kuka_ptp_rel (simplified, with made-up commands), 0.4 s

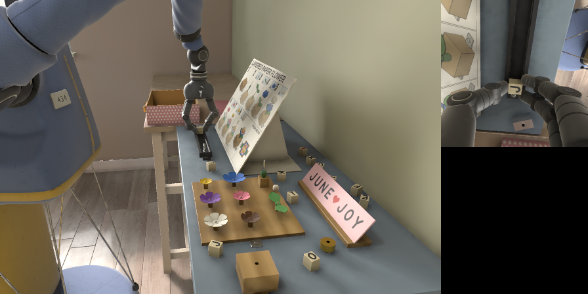R joints 128 -9 -113 112 -49 24 20, 504 265 842, 0 0 -100, -98 -21 0, 18, tips 0 -21 177, 15 20 178, -15 19 178. Torso joints 500. Camera 590 -907 1235, -1 93 -38, 100 1 0

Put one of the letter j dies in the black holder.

PTP_REL {A1 -0.05, A2 -0.20, A3 -0.41, A4 0.03, A5 0.44, A6 -0.23, A7 0.11}
GRIP(2.8)
SET_middle({middle_x 0.0, middle_y 0.9, middle_z 0.0})
